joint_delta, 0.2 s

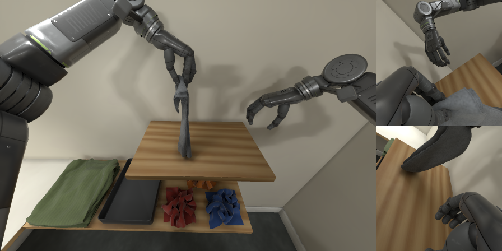R joints 88 62 -59 93 117 -82 -34, 450 -261 453, 5 13 -99, 34 93 14, 50, tips 15 15 124, 21 79 125, 4 80 126, -12 79 122, -27 80 110. L joints 119 21 -84 61 136 -84 -38, 472 15 590, 0 -11 -99, -1 99 -11, 4, tips 18 -35 125, 22 -54 127, 4 -54 126, -13 -47 121, -28 -49 109. Torso joints 399. Base. Head 0 35. Camera 81 -2 707, 81 0 -58, 0 -100 0

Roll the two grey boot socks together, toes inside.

R501499500502500500503494t500502500i500497500m500497500r500498500l500500500 L487489502483495498483496t499478492i498514495m501506497r500500500l500500500 B500500500
